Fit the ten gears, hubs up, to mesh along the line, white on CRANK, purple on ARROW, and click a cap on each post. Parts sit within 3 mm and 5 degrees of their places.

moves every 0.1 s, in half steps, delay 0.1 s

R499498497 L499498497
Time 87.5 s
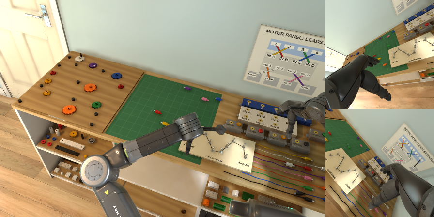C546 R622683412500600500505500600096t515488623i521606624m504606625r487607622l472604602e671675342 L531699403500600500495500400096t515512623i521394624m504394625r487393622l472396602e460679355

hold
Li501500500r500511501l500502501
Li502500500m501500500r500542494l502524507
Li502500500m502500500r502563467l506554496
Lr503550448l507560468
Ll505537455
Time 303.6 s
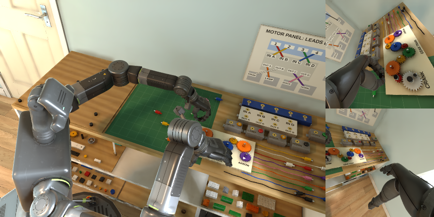C546 R544684370500600500597500526096t515488623i521606624m504606625r487607622l472604602e493676302 L560741464499600500400499500011t515468624i523442625m506441625r490457556l478458550e461694489

L539514465e536510443
L523518479e523514460
L511520490
L504518498
L500514500
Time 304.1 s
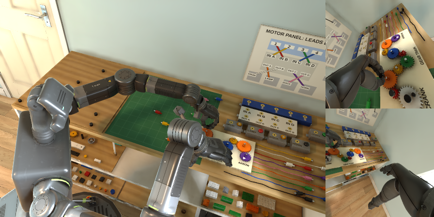C546 R544683370500600500596500526096t515488623i521606624m504606625r487607622l472604602e493676301 L566745458500600500400500500011t515468624i523442625m506441625r490457556l478458550e466697480

L497508501
hold
hold
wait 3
L496498502
L493498503
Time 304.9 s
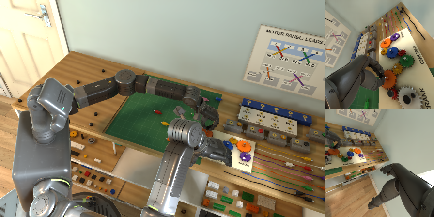C546 R544683369500600500597500526096t515488623i521606624m504606625r487607622l472604602e493676301 L566747459500600500400500500011t515468624i523442625m506441625r490457556l478458550e466698480

hold
hold
hold
L498506499502500501500
L498514499503500502500
L498518499
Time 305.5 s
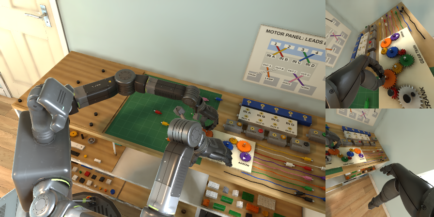C546 R544683370500600500597500526096t515488623i521606624m504606625r487607622l472604602e493676301 L566748459499600501400499500011t515468624i523442625m506441625r490457556l478458550e466698480

L497512501503500499500
L497508501
L497508501t501493498i500502499m499504498
L497508501500500500500
L497508501
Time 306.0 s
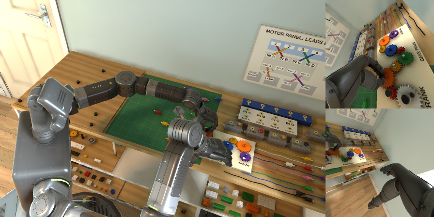C546 R544683370500600500597500526096t515488623i521606624m504606625r487607622l472604602e493676301 L566751459499600503400499500011t515468624i524442625m506441625r490457556l478458550e466700480

hold
L497502501
hold
hold
hold
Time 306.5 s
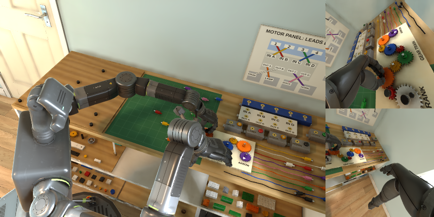C546 R544683370500600500597500526096t515488623i521606624m504606625r487607622l472604602e493676301 L566752459499600503400499500011t515467624i524442625m505441625r490457556l478458550e466700480

Lt500497499i500502499m500501499
Lt500501500i500501500m500501500
Li500499500m500499500
L497496501t500501500i500498500m500498500
L497490501t500502500i500497500m500497500
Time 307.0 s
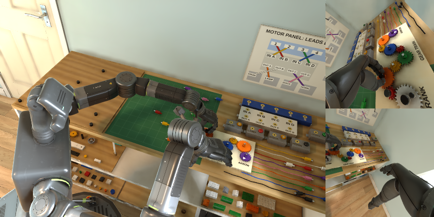C546 R544684369500600500597500526096t515488623i521606624m504606625r487607622l472604602e493676301 L566752459499600503400499500013t515469624i524441625m505440625r490457556l478458550e466700480

L497482501i500497500
L502474501499500497500i500496500m500497500r500501502l500501501
L506472502498500492500r500502504l500501503
L513480501497500486500m501498500r500503505l500502506
L517490503496500483500r500501506
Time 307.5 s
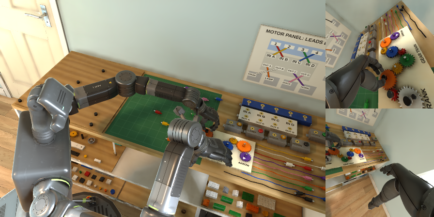C546 R544683369500600500597500526096t515488623i521606624m504606625r487607622l472604602e493676301 L568748459504600502400504500019t515471624i524436625m506436625r490459559l478460554e466699481

L514498504496500488500l500500502
L506500502498500492500r500500504l501500502
L500504500
L497508501r500500502l500500502
L497516501r500500501l500500502
